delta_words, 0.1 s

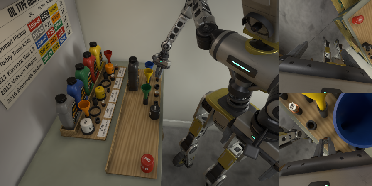R 125 762 958, -21 94 -28, -79 0 61, 15. L 277 457 233, 0 100 0, -50 0 86, 110. Base. Camera 812, 0 69 72, 100 0 0

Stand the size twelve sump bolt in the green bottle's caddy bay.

R left 1 up 19 away 2 close 14 L right 0 B500500500
